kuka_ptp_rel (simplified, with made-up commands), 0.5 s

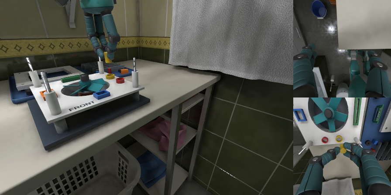R joints 108 71 -67 113 88 -97 62, 502 -214 853, 8 -14 -99, 99 8 7, 5, tips 0 -12 145, 12 11 147, -12 10 147. L joints 75 82 -18 131 -76 110 -21, 382 268 904, 0 -1 -100, 0 -100 1, 126, tips 0 75 145, 12 -74 147, -12 -74 147. Torso joints 346. Base. Head -40 26. Camera 160 -59 898, 69 -58 -44, -64 -76 0

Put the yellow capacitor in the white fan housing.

R: PTP_REL {A1 -0.72, A2 0.32, A3 -0.17, A4 0.47, A5 -0.54, A6 0.61, A7 0.03}
R: GRIP(0.0)
L: PTP_REL {A1 0.07, A2 -0.03, A3 -0.02, A4 0.05, A5 0.03, A6 0.03, A7 0.09}
